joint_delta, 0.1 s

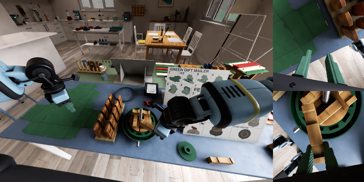R joints 130 29 -117 125 -100 54 36, 394 -60 148, 13 22 -97, 89 -46 1, 21. L joints 126 73 -99 118 -86 90 2, 423 366 221, 1 0 -100, -67 -74 0, 31. Torso joints 430. Base. Camera 184 10 586, 73 9 -67, 12 -99 0

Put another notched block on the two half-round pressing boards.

R474444524385605483213488 L501500501500501501500500 T499 B500500500
